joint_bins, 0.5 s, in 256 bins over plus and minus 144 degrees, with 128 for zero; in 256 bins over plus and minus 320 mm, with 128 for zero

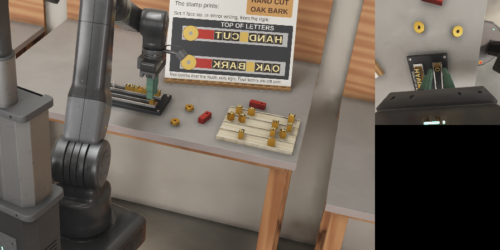R joints -18 29 89 0 61 95, 517 80 907, 0 0 -100, -97 -23 0, 24. Torso joints 368. Camera -920 -749 1800, 77 38 -52, 48 -88 7

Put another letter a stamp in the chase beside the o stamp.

138 129 124 128 130 105 56 128
